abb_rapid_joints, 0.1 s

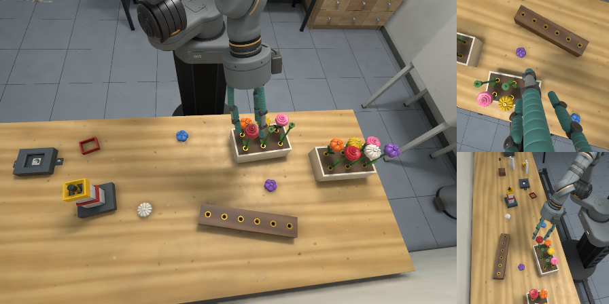R joints 47 -86 2 122 -18 39 -24, 469 108 222, 34 19 -92, 82 -54 20, 61. Torso joints 712. Base. Camera 764 -32 730, -40 12 -91, 10 99 9
MoveAbsJ [46.5,-86.2,2.3,121.6,-17.6,39.0,-23.8], vmax, fine, tool0;
g_MoveTo 60.7;
Set_torso [711.8];
Set_base [0.0,0.0,0.0];

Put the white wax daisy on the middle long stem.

MoveAbsJ [49.8,-81.4,1.4,120.2,-17.9,41.1,-25.7], vmax, fine, tool0;
g_MoveTo 65.8;
